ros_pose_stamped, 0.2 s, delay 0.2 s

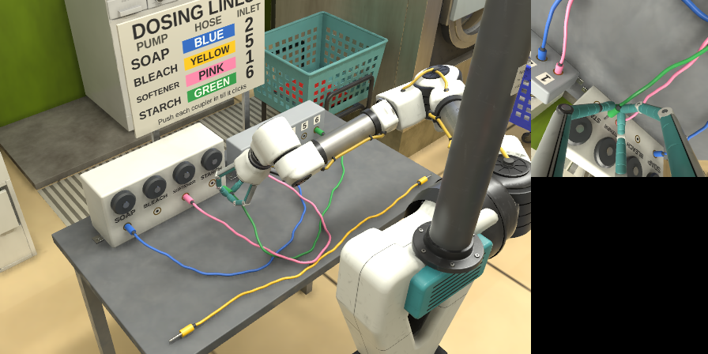R 613 -69 99, 54 7 -84, -29 95 -11, 7, tips 0 -15 198, 4 5 197, -5 7 198. Base. Camera -304 490 1024, 63 -46 -63, -59 -81 0
pose: {position: {x: 0.6131, y: -0.0695, z: 0.0994}, orientation: {x: -0.158, y: 0.946, z: -0.010, w: 0.283}}
gripper: {position: 0.0074}
thumb: {thumb_x: 0.0000, thumb_y: -0.0153, thumb_z: 0.1981}
index: {index_x: 0.0044, index_y: 0.0053, index_z: 0.1967}
middle: {middle_x: -0.0046, middle_y: 0.0066, middle_z: 0.1976}
base: {forward: 0.0000, left: 0.0000, turn_left: 0.000}

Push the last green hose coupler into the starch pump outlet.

pose: {position: {x: 0.6464, y: -0.0871, z: 0.0542}, orientation: {x: -0.106, y: 0.952, z: -0.030, w: 0.285}}
gripper: {position: 0.0124}
thumb: {thumb_x: 0.0000, thumb_y: 0.0047, thumb_z: 0.1910}
index: {index_x: -0.0136, index_y: -0.0077, index_z: 0.1876}
middle: {middle_x: 0.0155, middle_y: -0.0089, middle_z: 0.1870}
base: {forward: 0.0001, left: 0.0000, turn_left: 0.000}
